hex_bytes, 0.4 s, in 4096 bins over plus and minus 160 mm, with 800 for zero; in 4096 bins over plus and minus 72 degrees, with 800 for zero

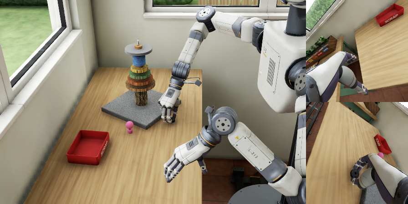R 54 937 1418, 1 100 0, -59 0 -80, 28, tips 15 24 125, 24 67 125, 6 67 125, -10 43 56, -22 42 51. L 80 796 896, 0 100 0, 100 0 10, 96, tips 15 12 123, 21 -106 124, 4 -106 125, -13 -107 122, -28 -104 102. Base. Camera 958, -2 51 86, 100 3 0

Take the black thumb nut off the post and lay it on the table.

8037FF8178008008008627FE78F8038038838028008798028017EA8338017E483A800800800800800800000800800800800800800800800800800800800800800800800800800
